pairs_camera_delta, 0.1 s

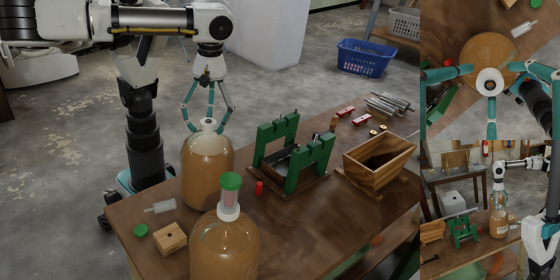R -5 -39 879, -3 81 59, -78 -39 49, 64, tips 0 -36 199, 34 19 199, -32 23 199. Camera 750, 2 -81 -59

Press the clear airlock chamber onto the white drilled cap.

position x=+0 y=-4 z=-2 rotation rx=-0.1 ry=-0.1 rz=-0.3 grip=-2 thumb thumb_x=+0 thumb_y=-1 thumb_z=+0 index index_x=-1 index_y=+0 index_z=+1 middle middle_x=+0 middle_y=-3 middle_z=+0
